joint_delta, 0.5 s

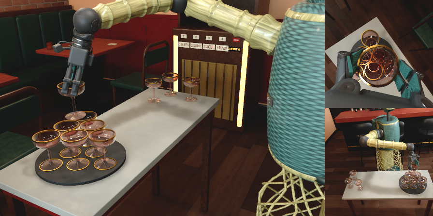R joints 111 35 72 96 92 70 48, 849 -95 280, 32 7 -94, 21 -98 0, 89. Torso joints 602. Base. Camera 464 916 621, 7 -92 -38, -100 -6 -2

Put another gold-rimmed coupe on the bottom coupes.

R476438498433495481499495 B500500500
